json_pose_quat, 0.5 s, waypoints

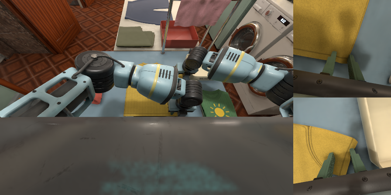R 584 -219 817, 34 0 -94, 0 -100 0, 38. L 330 -154 814, 0 -1 -100, -1 -100 1, 28. Base. Head 0 63. Camera 165 0 1316, 45 0 -89, 0 -100 0
{"right": {"position": [0.584, -0.219, 0.817], "rotation": [0.001, 0.985, 0.000, 0.172], "gripper": 0.038}, "left": {"position": [0.330, -0.154, 0.814], "rotation": [0.004, 1.000, -0.004, 0.001], "gripper": 0.028}, "base": [0.000, 0.000, 0.000], "head": [-0.001, 1.101]}

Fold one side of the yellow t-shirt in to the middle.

{"right": {"position": [0.584, -0.210, 0.814], "rotation": [0.001, 0.985, 0.000, 0.171], "gripper": 0.016}, "left": {"position": [0.330, -0.148, 0.812], "rotation": [0.006, 1.000, -0.004, 0.001], "gripper": 0.007}}
